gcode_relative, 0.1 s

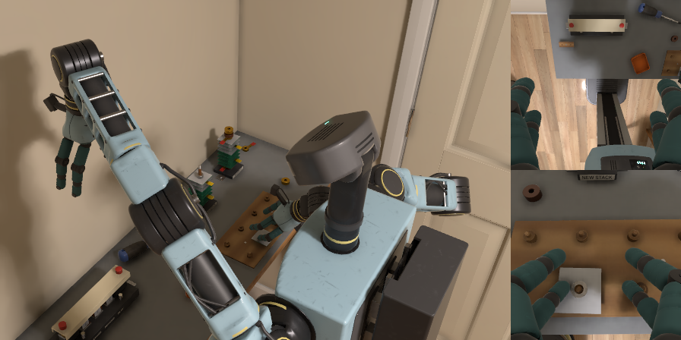R 387 -346 43, 70 0 -71, 0 -100 0, 55, tips 19 -36 131, 19 36 131, -19 35 131, -19 -36 131. L 505 119 514, 0 0 -100, 0 -100 0, 112, tips 19 66 131, 19 -66 131, -19 -66 131, -19 66 131. Base. Camera -214 786 1302, 38 -67 -64, -86 -51 3

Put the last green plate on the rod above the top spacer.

T1 G91 G1 X0.0 Y0.0 Z0.0 A0.0 B0.0 C0.0 S54.8
